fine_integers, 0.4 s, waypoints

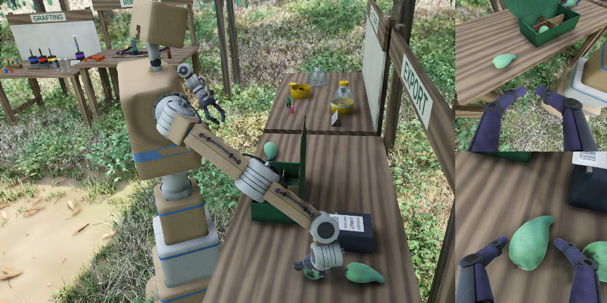R 344 -526 31, 18 54 -82, 95 -32 -1, 80, tips 0 -49 146, 0 48 147. L 288 341 183, 33 -64 -69, -88 -47 1, 14, tips 0 15 146, 0 -15 147. Base. Camera -62 -1249 921, 20 85 -49, 96 -28 -9
34391,-52625,3135,-21932,-15735,-6856,7984,0,-4862,14606,0,4781,14683,28821,34095,18258,22000,-13221,9322,1381,0,1548,14591,0,-1492,14663,0,0,0

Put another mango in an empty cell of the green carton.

34395,-52647,3143,-21937,-15744,-6852,6993,0,-4362,14606,0,4238,14683,28829,34091,18262,21989,-13210,9328,1388,0,1549,14596,0,-1561,14674,0,0,0
